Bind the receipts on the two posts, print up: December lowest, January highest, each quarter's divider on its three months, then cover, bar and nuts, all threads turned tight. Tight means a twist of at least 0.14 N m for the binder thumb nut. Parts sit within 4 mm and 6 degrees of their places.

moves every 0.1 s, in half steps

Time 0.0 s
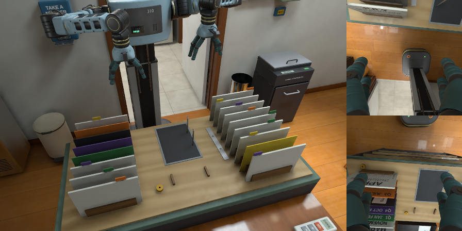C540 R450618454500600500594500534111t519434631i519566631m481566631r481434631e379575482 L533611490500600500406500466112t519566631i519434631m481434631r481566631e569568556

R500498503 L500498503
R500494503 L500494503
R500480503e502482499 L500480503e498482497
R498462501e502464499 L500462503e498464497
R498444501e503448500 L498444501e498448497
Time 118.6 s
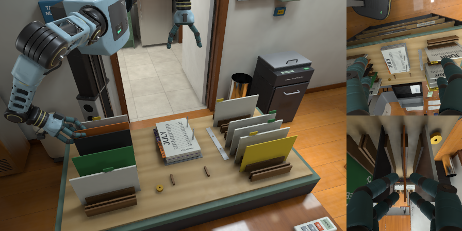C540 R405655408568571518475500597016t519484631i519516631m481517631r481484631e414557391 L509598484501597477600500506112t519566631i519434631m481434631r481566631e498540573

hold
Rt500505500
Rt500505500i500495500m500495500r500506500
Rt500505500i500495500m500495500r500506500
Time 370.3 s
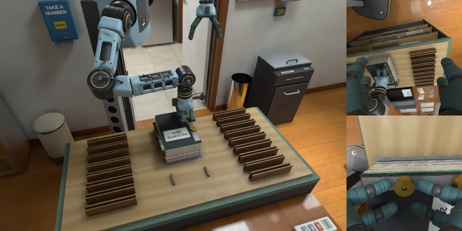C540 R508665439500600500524500403033t519474610i519525609m481520607r481480607e433608424 L534598507501597477600500506112t519566631i519434631m481434631r481566631e522540596

Rt500499500i500502501m500507503
Rt500501499r500496502
R498496501r500498501
R496480501r500499501
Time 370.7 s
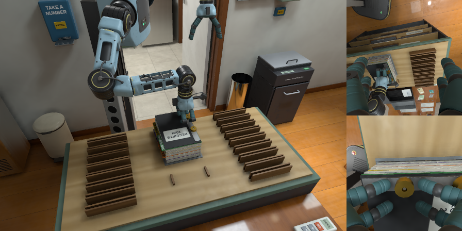C540 R509665439500600500524500403034t519475609i519525610m481525609r481475609e434608424 L534598507501597477600500507112t519566631i519434631m481434631r481566631e522540596

R494460502t500498502i500501501m500502502r500498502
R496434501t500487512i500515514m500515514r500485514
R500414500t500482520i500518520m500518520r500482520
R516400491i500515517e528466477
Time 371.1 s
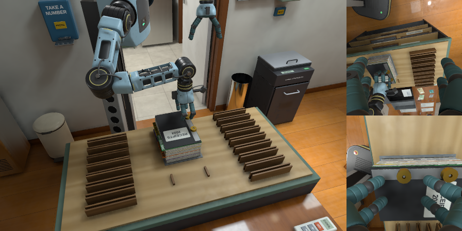C540 R509655438501600500524500403061t519461624i519539624m481538624r481462624e434605422 L534598507501597477600500507112t519566631i519434631m481434631r481566631e522540596

R535392480r500492509e548454470
R555400467e565446470
R570414457e574456479
R566440458e569470490
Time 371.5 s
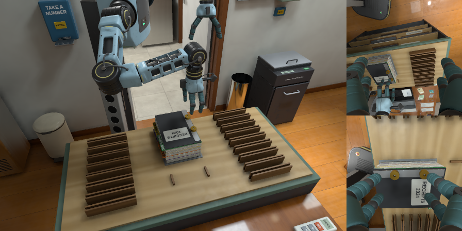C540 R518639433500600500524500403070t519457629i519543630m481543629r481457629e443597418 L534598507501597477600500507112t519566631i519434631m481434631r481566631e522540596

R554460466e558486498
R534478478
hold
hold
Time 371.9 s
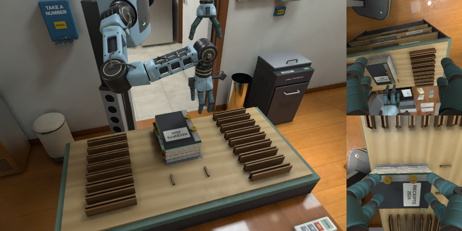C540 R524635429500600500524500403070t519457629i519543630m481543629r481457629e450596417 L534598507501597477600500507112t519566631i519434631m481434631r481566631e522540596

R500498503500500500500
hold
hold
hold
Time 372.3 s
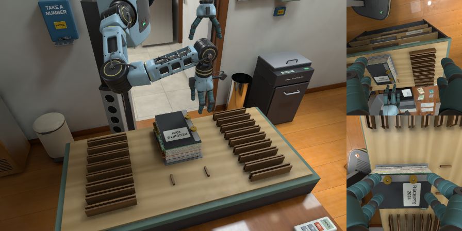C540 R524635429500600500524500403070t519457629i519543630m481543629r481457629e450596417 L534598507501597477600500507112t519566631i519434631m481434631r481566631e522540596

hold
hold
hold
R497498502
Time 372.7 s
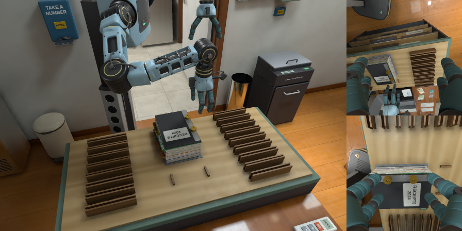C540 R524635429500600500524500403070t519457629i519543630m481543629r481457629e450596417 L534598507501597477600500507112t519566631i519434631m481434631r481566631e522540596

hold
hold
